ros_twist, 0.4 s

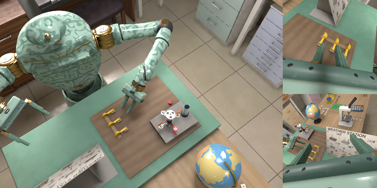R 567 -115 438, 57 58 -57, 71 -70 0, 110. L 480 218 135, 40 -66 -63, -86 -51 0, 30. Camera 952 169 1201, -44 13 -89, 35 94 -4

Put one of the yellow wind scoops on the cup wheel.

right_twist: {linear: {x: 0.000, y: 0.000, z: 0.000}, angular: {x: 0.00, y: 0.00, z: 0.00}}
right_gripper: {position: 0.110}
left_twist: {linear: {x: -0.016, y: -0.031, z: -0.120}, angular: {x: -0.01, y: 0.01, z: -0.53}}
left_gripper: {position: 0.030}
